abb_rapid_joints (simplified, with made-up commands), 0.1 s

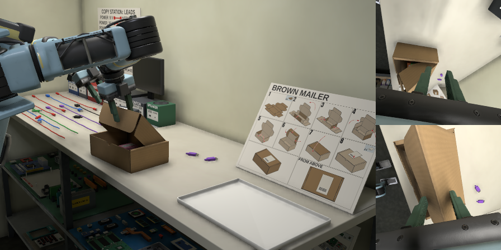R joints 122 18 -105 103 -94 75 -8, 478 -30 161, 24 2 -97, 97 6 24, 47. L joints 93 56 -72 110 86 -64 -30, 517 193 175, 30 -46 -83, 95 20 23, 30. Torso joints 468. Base. Camera -192 -1213 495, 60 76 -26, 79 -62 1
T_ROB_R: MoveAbsJ [122.1,18.0,-104.6,103.3,-93.8,74.8,-7.5], v10, fine, tool0;
T_ROB_R: g_MoveTo 46.8;
T_ROB_L: MoveAbsJ [92.7,56.0,-71.5,110.3,86.1,-64.4,-29.7], v10, fine, tool0;
T_ROB_L: g_MoveTo 30.0;
Set_torso [467.6];
Set_base [0.0,0.0,0.0];

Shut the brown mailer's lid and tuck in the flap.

T_ROB_R: MoveAbsJ [122.1,18.4,-108.0,111.2,-105.6,72.7,3.1], v400, fine, tool0;
T_ROB_R: g_MoveTo 45.8;
T_ROB_L: MoveAbsJ [92.8,56.0,-71.5,110.3,86.3,-64.6,-29.7], v10, fine, tool0;
Set_base [0.0,0.1,0.0];
